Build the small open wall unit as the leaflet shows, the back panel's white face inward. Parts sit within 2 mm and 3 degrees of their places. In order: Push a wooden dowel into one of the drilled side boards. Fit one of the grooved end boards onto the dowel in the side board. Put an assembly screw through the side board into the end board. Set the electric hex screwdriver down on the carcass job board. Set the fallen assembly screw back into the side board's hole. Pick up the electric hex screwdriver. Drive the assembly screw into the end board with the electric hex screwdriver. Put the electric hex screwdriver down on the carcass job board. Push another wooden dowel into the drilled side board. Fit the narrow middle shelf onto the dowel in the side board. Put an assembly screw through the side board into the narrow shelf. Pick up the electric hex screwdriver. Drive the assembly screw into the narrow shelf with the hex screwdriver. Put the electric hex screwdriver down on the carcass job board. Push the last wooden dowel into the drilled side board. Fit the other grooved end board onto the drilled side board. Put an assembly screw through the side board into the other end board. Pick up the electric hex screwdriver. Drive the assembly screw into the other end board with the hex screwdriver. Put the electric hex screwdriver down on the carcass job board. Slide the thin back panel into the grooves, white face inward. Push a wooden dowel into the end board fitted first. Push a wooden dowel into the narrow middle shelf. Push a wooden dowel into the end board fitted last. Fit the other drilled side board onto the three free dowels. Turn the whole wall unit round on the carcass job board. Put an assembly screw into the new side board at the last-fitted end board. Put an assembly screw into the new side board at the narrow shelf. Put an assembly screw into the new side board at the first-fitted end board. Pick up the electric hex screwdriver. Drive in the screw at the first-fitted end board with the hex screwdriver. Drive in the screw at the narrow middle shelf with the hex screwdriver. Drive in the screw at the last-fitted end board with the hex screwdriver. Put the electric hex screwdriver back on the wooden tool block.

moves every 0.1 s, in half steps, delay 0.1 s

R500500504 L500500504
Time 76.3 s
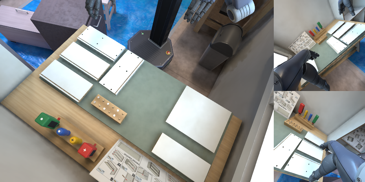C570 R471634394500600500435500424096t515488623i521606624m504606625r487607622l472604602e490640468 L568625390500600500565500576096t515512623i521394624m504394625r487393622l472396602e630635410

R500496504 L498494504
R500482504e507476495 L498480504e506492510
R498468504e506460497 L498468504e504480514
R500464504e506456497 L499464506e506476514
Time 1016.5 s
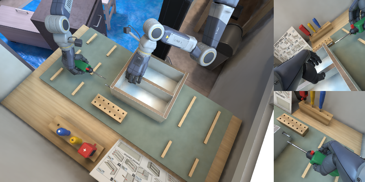C570 R441683344545587521458541419036t515520624i521571626m503571626r488570623l472569610e432613432 L504670332504600503550496586033t515477624i521429625m504429625r488429621l472427609e582653354

R486500488 L451496425
Rl502498500 L451504422502498501500
L461524437e491480479
L474544459
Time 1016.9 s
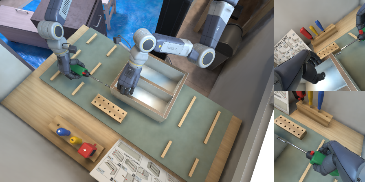C570 R439683342545587522459542419037t514520625i521571626m504571626r488570623l473569609e433613429 L494670315504600505549494587033t515477624i521429625m504429625r488429621l472427609e575645348

L487558482
L497568496
Rt499532490r500494498l501498499 L499572502
L501568503
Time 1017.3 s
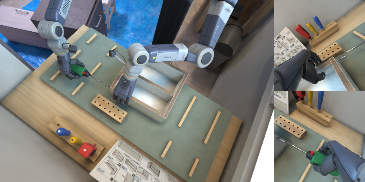C570 R439683342545587522458542419037t514520625i521571626m504571626r488570623l473570609e433613430 L492683311503600505549494587033t515477624i521429625m504429625r488429621l472427609e576649351

L500558504
L499548502
L499534502
L499524502
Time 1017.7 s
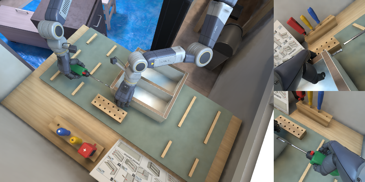C570 R439683342545587522458542419037t514520624i521571626m504571626r487570622l473570609e433613430 L492695311503600505549494587033t515477624i521429625m504429625r488429621l472427609e577652354

L499516502
L499512502
hold
hold
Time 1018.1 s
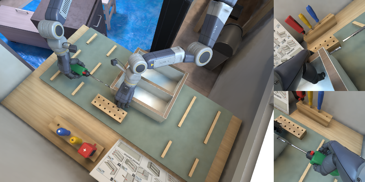C570 R439683342545587522458542419037t514520624i521571626m504571626r488570622l473570609e433613430 L492696311503600504549495587033t515477624i521429625m504429625r488429621l472427609e577652354

hold
hold
Rt500532490r501495498l500498500 Lt499500500
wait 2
Rr500496499 Li500503500m500504500r500505500l500505500
hold
Lt501500500i500503500m500504500r500505500l500505500
Li500503500m500505500r500505500l500505500
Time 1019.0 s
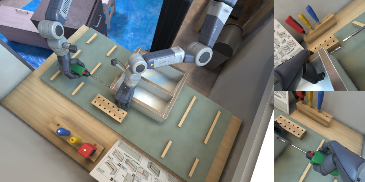C570 R439683342545587522458542419036t514520624i521571626m504571626r488571622l472570609e433613430 L492696311503600504549495587030t515477624i521432625m504433625r488433621l472431609e577652354

Li500503500r500505500l500505500
Li500503500m500505500r500505500l501505500
Rt501532491m500489496 Li500503500m500505500r500505500l501505500
Li500503500m500505500r500505500l500505500
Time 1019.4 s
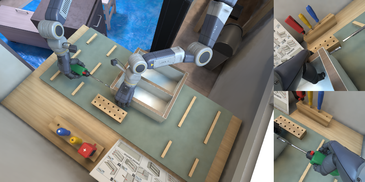C570 R439683342545587522458542419036t515520625i521571626m504571626r488571622l472570609e433613430 L492696311503600504549495587025t515477624i521436625m504439625r488440622l473438609e577652354

Li500503500m500505500r500505500l500505500
Li500503500m500505500r500505500l500505500
Li500503500m500505500r500505500l500505500
Li500504500m500500499r500500499l500504500
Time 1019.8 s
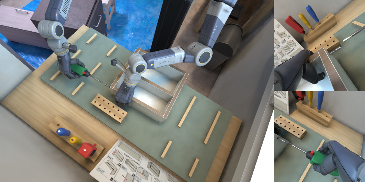C570 R439683342545587522458542419037t515520625i521571626m504571626r488571622l472570609e433613430 L492696311503600504549495587021t515477624i521439625m504443626r487444622l472444609e577652354

Lm500499499r500499499
Li500504500l501500500
Li500504500
Li500504500
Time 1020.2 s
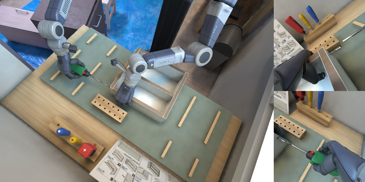C570 R439683342545587522458542419037t515520625i521571626m504571626r488571622l472570609e433613430 L492696311503600504549496587019t515477624i521443625m504443625r487443621l472445610e577652354

Lt500491499i499502499m500501500l500501499
Lt501478495i499508496m500505498r501502499l500502499
Lt503468489i499515493m501508496r501504499
Lt503469488i499518492m501509496r501504498l501503499
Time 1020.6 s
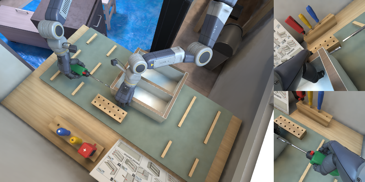C570 R439683342545587522458542419037t515520625i521571626m504571626r488571622l472570609e433613430 L492697311503600503550496587011t515470623i521445625m504444625r488444621l472445609e577652354

Lt503469487i498520491m501511495
Lm500510496
Lr500503499l501503499
Rt502532490
hold
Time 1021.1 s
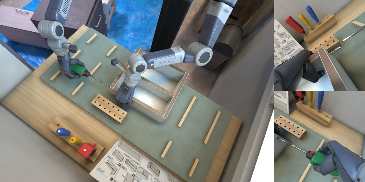C570 R439683342545587522458542419036t515520625i521571626m504571626r488571622l472570609e433613430 L492697311503600503550496587010t516470624i523445625m504445625r488444621l472446609e577652354

hold
R500504500
R501506498502500501500
R504508497503500504500
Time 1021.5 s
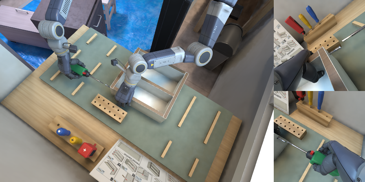C570 R439683342545587522458542419036t515520625i521571626m504571626r488571622l473569609e433613429 L492697311503600503550496587010t516470624i523445625m504445625r488444621l472446609e577652354

R504508497503500504500
R505506498501498503500
R503504499 Lt503469487l502503499
R500502500502500501500
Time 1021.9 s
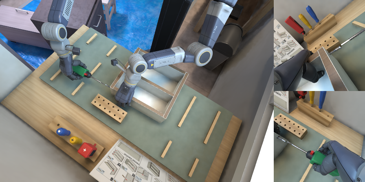C570 R440684341542588523458542419036t515520625i521571626m504571626r488571622l473569609e433613428 L492697311503600503550496587010t516470624i523445625m504445625r488444621l472446609e577652354

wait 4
Rm500488495l501498500
R499500502
hold
R499500502
